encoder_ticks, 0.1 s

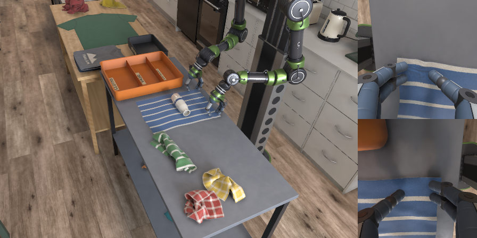R joints -25 -21 113 -19 -56 -150, 369 -117 26, 0 0 -100, -100 -2 0, 40, tips 0 -30 145, 12 27 147, -12 28 147. L joints -20 -23 114 -16 -54 -154, 368 143 26, 0 0 -100, 100 2 0, 34, tips 0 27 146, 12 -24 147, -12 -23 147. Torso joints 737. Base. Camera 1146 1202 1083, -35 -67 -65, -91 42 5
1760,1804,3337,1835,1410,340,40,0,-30,145,12,27,147,-12,28,147,1820,1784,3350,1861,1432,297,34,0,27,146,12,-24,147,-12,-23,147,737,0,0,2048

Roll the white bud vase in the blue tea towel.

1760,1804,3337,1835,1410,340,52,0,-35,145,12,33,146,-12,34,146,1820,1784,3350,1861,1432,297,50,0,33,145,12,-33,146,-12,-33,146,737,0,0,2048
